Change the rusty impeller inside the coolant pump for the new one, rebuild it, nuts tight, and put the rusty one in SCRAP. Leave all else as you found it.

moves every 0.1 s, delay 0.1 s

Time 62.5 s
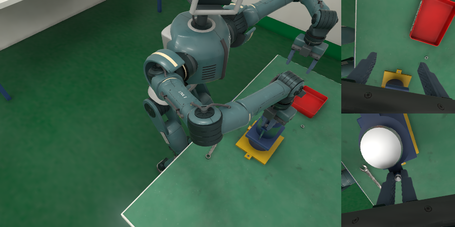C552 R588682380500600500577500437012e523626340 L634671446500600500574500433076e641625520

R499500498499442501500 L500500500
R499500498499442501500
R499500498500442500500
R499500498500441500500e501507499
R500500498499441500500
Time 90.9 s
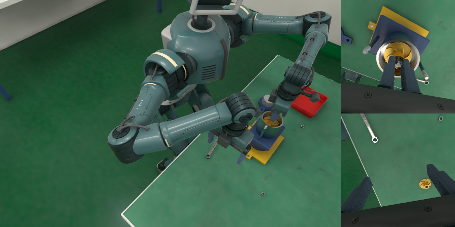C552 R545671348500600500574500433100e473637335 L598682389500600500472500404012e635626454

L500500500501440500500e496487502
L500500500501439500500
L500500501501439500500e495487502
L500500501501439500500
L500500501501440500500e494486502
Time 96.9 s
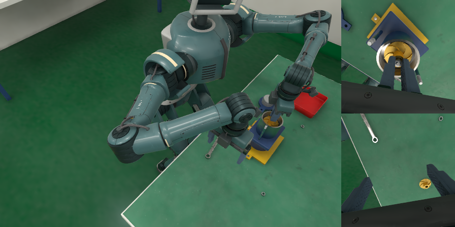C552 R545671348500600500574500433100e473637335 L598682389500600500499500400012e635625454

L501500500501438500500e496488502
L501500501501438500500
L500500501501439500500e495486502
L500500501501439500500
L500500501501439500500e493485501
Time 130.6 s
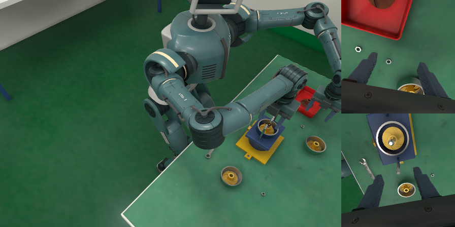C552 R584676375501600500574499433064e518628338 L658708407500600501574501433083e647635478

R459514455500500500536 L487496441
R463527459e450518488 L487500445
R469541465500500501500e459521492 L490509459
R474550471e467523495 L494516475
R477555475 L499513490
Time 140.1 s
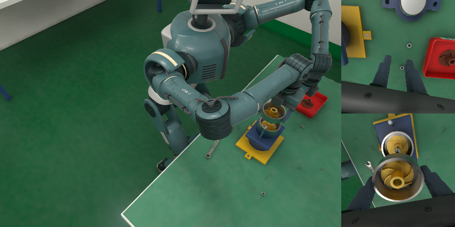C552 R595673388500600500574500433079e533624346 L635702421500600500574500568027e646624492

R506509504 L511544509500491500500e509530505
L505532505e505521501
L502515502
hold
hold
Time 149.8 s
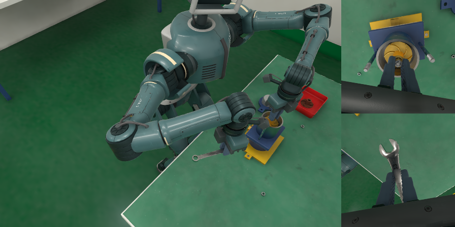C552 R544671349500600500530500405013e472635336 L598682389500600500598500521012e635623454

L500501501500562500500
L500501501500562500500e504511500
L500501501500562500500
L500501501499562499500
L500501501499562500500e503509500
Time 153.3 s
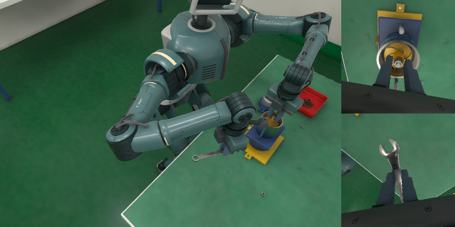C552 R544671349500600500530500405013e472635336 L598682389500600500579500438021e636626454

L500500500500437500500
L499500500500438500500
L500500500501438500500e495487501
L500500500500438501500
L500499500500437501500
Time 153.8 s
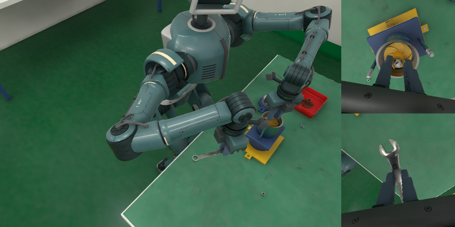C552 R544671349500600500530500405013e472635336 L598682389500600500590500543021e634620455

L500499500500438501500e494486502
L500500500501438500500
L500500500501438500500
L500500500500440500500e492485501
L501500500500453500500
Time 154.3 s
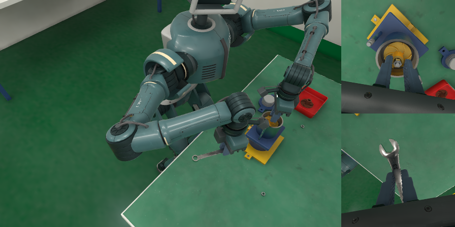C552 R544671349500600500530500405013e472635336 L598682389500600500502500600021e630613455

L500499500500470500479
L500500500500485500500
L500500500
hold
hold
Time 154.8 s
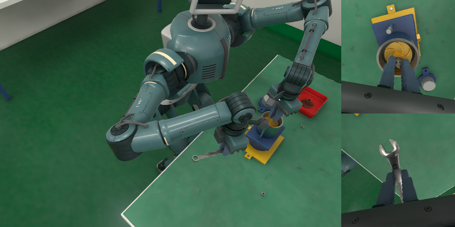C552 R544671349500600500530500405013e472634336 L598682389500600500464500593012e629611456

hold
L500500501500525500500e503505501
L500500501500549500500
L500500501500561500500
L500500501500562500500e508514499
L500500501500563500500
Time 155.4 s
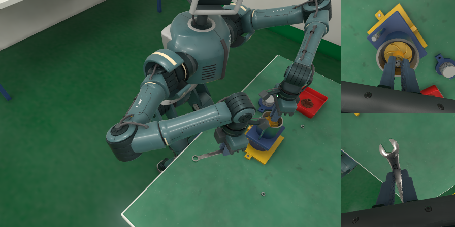C552 R544671349500600500530500405013e472635336 L598682389500600500527500596012e632616455

L500500501500563500500
L500500501500562500500e506513499
L500500501500562500500
L500500501500562500500e504511499
L500500501500562500500
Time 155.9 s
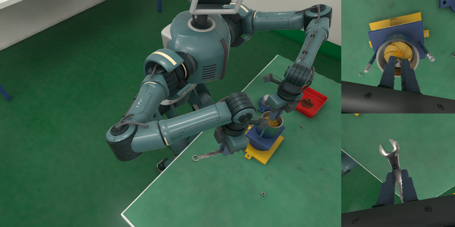C552 R544671349500600500530500405013e472635336 L598682389500600500598500519012e635623454

L500500501499563500500
L500500501499562500500e504510500
L500500501500562500500
L500500501500562499500
R500500500 L501500501500562499500e502509499
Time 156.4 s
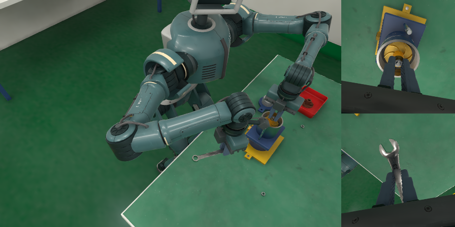C552 R544671349500600500530500405013e472635336 L598682389500600500561500421012e637629454

L501500501499562499500
L501500501499562499500
L501500501500562500500e501508498
L501500501500561499500
L501500501500562499500e501506499
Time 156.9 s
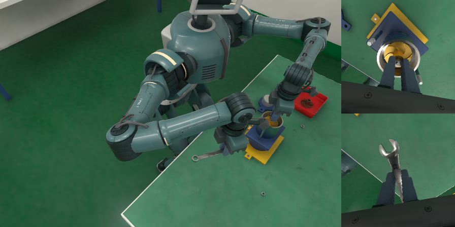C552 R544671349500600500530500405013e472635336 L598682389500600500457500410012e637634453

L501500501500562500500
L500500500500561500500e501505500
L500500500499562499500
L500500500499558500500
L500500500500537500500
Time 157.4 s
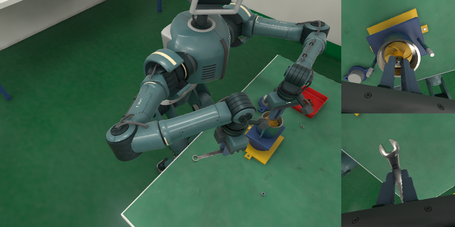C552 R544671349500600500530500405013e472635336 L598682389500600500400500498012e638637452

L500500500500515500500
hold
hold
L500500500500489500510
L500500500500476500509e500496501
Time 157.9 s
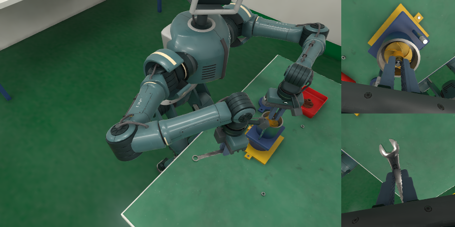C552 R544671349500600500530500405013e472635336 L598682389500600500402500519012e638638452

L500500500500459500500
L500500500500447500500e499492501
L500500500500439500500
L500500500500438501500e499491502
L500500501501437501500
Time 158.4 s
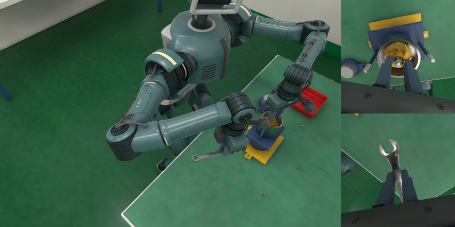C552 R544671349500600500530500405013e472635336 L598682389500600500420500439021e637634453

L500500500501437501500
L500500500500437500500e498490501
L500500500500438500500
L500499500500438500500
L500500500501437501500e498491501
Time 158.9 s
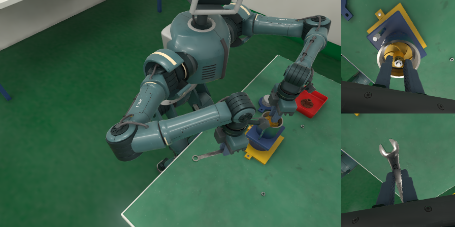C552 R544671349500600500530500405013e472635336 L598682389500600500519500402021e637630454

L500500500501437501500
L500500500500438500500
L500500500500438500500e497489502
L500500500500438500500
L500499500500438501500e496487502
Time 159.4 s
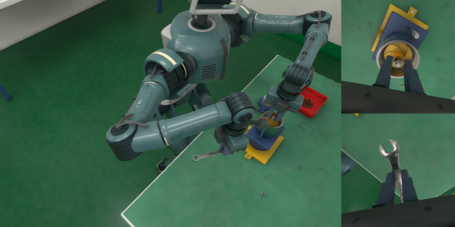C552 R544671349500600500530500405013e472635336 L598682389500600500596500474021e635625454

L500500500500438501500
L500500500501437501500
L500500500501437500500e494486501
L500500500500437500500
L500500500500437500500e493484502
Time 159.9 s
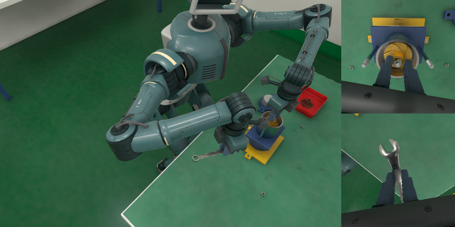C552 R544671349500600500530500405013e472635336 L598682389500600500567500575021e633618455

L500500500500438501500
L500500500500441500500
L500500500500454500500e493488501
L500500500500470500479
L500499500500485500500
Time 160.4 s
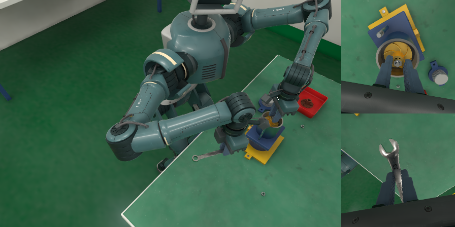C552 R544671349500600500530500405013e472635336 L598682389500600500476500597021e629612456

hold
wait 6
L499499501
hold
hold
L499499501500524500500
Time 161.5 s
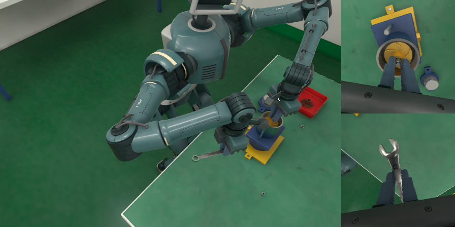C552 R544671348500600500530500405013e472635336 L598682389501600500468501595012e629612456

L499499501500548500500
L499499501500560500500e508514499
L499499501500562500500
L499499501500563500500e506513499
L499499501500562500500
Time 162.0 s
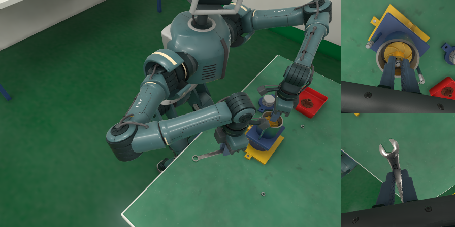C552 R544671348500600500530500405013e472635336 L598682389500600499552500586012e633619455

L499499501500562500500
L499499501500562500500e505512498
L499499501500561499500
L500499501500562499500
L500499501500562500500e503510499
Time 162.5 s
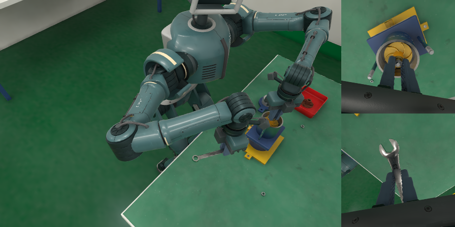C552 R544671348500600500530500405013e472634336 L598682389500600499600500494012e636625454

L500499501500562500500
L500499501500562499500
L500499501500561499500e502509499
L500499501500561499500
L500499501499561499500
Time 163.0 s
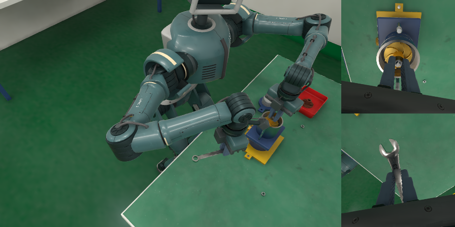C552 R544671348500600500530500405013e472635336 L598682389500600500540500408012e637630453

L500499501499561500500e502507500
L500499501500561500500
L500499501500561499500
L500499501499562500500e501506499
L500499501499562500500
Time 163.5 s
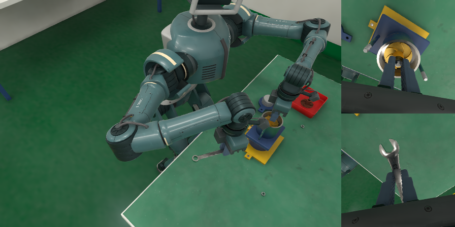C552 R544671348500600500530500405013e472635336 L598683389500600500438500422012e637635453

L500499501500562500500
L500499501500562499500
L500499501499557499500e500506498
L500499501500537500500
L500499501500515500500
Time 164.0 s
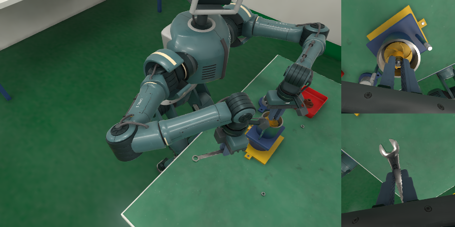C552 R544671348500600500530500405013e472635336 L598683389500600500401500514012e638638452

L500499501500503500500
hold
hold
L500499501500489500510
L500499501500476500509
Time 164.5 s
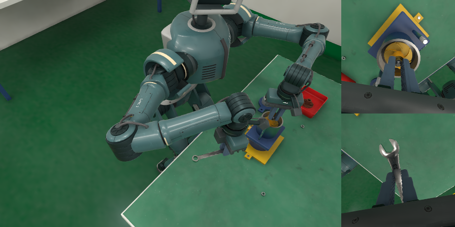C552 R544671348500600500530500405013e472635336 L598683389500600500402500520012e638638452

L500499500500459500500e499492501
L499500500501448501500
L500500500501442501500
L500500500500441500500e499493501
L500499500500440500500
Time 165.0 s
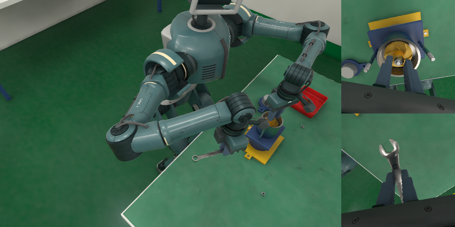C552 R544671349500600500530500405013e472635336 L598682389500600500419500442021e638635453

L500499500500440500500e498489501
L500500500501440501500
L500500500501439501500
L500500500500440500500e498491501
L500500500500440500500
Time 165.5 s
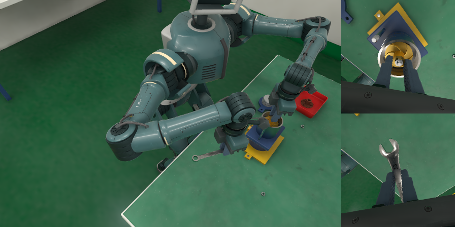C552 R544671349500600500530500405013e472635336 L598682389500600500512500401021e637631454

L500500500500441500500
L500500500501440501500e497490501
L500500500501440500500
L500499500500440500500
L500500500500440500500e497489502
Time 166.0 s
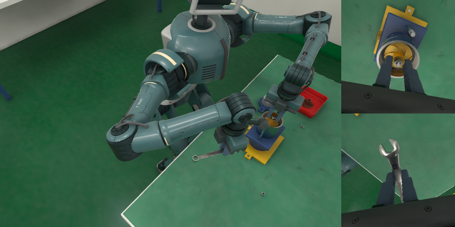C552 R544671349500600500530500405013e472635336 L598682389500600500593500463021e636626454

L500500500500440501500
L500500500500440501500e496488501
L500500500500443500500
L500499500500455500500
L500500500500470500479
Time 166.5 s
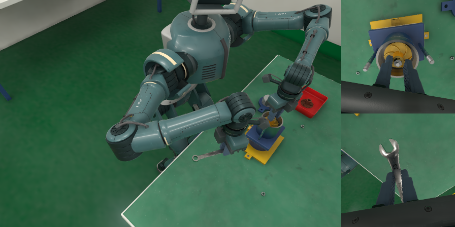C552 R544671349500600500530500405013e472635336 L598682389501600500580500561021e634620455

L500500500500485501500
Le498496500
hold
hold
hold
